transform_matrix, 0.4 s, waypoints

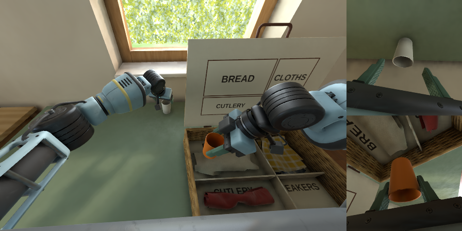R 372 -137 204, 16 45 -88, -95 32 -1, 56. L 714 22 120, 50 -14 -86, 29 96 1, 85. Base. Head -3 46. Camera 186 -5 533, 70 -4 -72, -5 -100 0
right matrix: -0.276 -0.948 0.157 0.372 -0.837 0.317 0.445 -0.137 -0.472 -0.009 -0.882 0.204; gripper: 0.056
left matrix: -0.816 0.293 0.499 0.714 0.257 0.956 -0.140 0.022 -0.518 0.014 -0.855 0.120; gripper: 0.085
base: 0.000 0.000 0.000
head: -0.051 0.797

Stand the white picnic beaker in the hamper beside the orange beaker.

right matrix: -0.275 -0.948 0.157 0.372 -0.837 0.317 0.446 -0.137 -0.472 -0.009 -0.881 0.204; gripper: 0.054
left matrix: -0.816 0.288 0.502 0.757 0.251 0.958 -0.140 0.008 -0.521 0.012 -0.854 0.058
head: -0.050 0.795
